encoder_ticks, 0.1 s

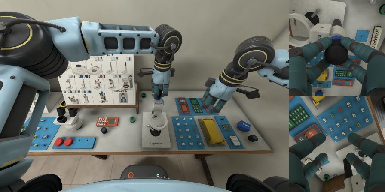R joints 111 75 -94 128 -76 100 85, 364 -270 1031, 0 0 -100, -86 51 0, 32, tips 19 -24 131, 19 24 131, -19 24 131, -19 -24 131. L joints 117 3 -103 81 -61 83 79, 430 -66 1040, 0 0 -100, 100 10 0, 12, tips 19 13 131, 19 -15 130, -19 -16 131, -19 16 130. Torso joints 674. Base. Head 0 50. Camera 131 -2 1369, 64 0 -77, 0 -100 0
3311,2901,981,3503,1186,3182,3011,32,19,-24,131,19,24,131,-19,24,131,-19,-24,131,3381,2079,873,2973,1352,2995,2949,12,19,13,131,19,-15,130,-19,-16,131,-19,16,130,674,0,0,2048,2047,2616

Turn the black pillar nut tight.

3311,2901,981,3504,1187,3182,3012,32,19,-24,131,19,24,131,-19,24,131,-19,-24,131,3342,2086,918,2970,1307,3028,2577,0,19,1,125,19,4,122,-19,3,122,-19,-4,121,674,0,0,2048,2046,2616
